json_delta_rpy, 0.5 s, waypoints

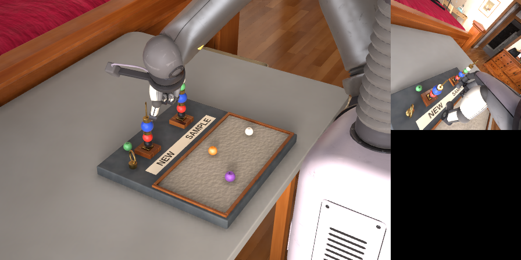R 504 -197 136, 18 6 -98, 34 -94 0, 22, tips 14 15 90, 14 63 92, 5 37 61, -8 34 54. Base. Camera -45 527 713, 44 -70 -57, -84 -54 1

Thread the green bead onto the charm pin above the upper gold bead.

{"arm": {"position": {"x": -24.5, "y": 35.1, "z": 8.6}, "rotation": {"roll": -0.5, "pitch": 1.5, "yaw": -47.0}, "thumb": {"thumb_x": 0.1, "thumb_y": 0.1, "thumb_z": 0.0}, "index": {"index_x": 0.2, "index_y": -0.5, "index_z": 0.1}, "middle": {"middle_x": 0.0, "middle_y": -0.1, "middle_z": 0.2}, "ring": {"ring_x": 0.0, "ring_y": -0.1, "ring_z": 1.4}}}
